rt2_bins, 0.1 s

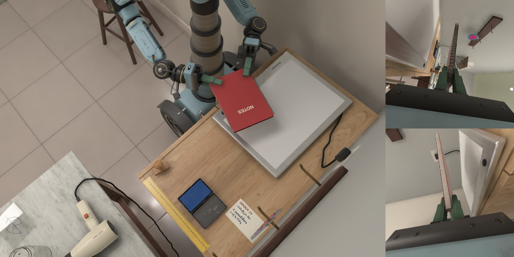R 234 -157 116, 88 47 -1, 0 -1 -100, 13. L 276 -62 115, 57 -82 0, 0 0 100, 13. Camera 618 -536 1055, -32 20 -93, 67 74 -8

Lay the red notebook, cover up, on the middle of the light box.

0 128 128 128 128 128 128 191 128 128 128 128 128 128 255
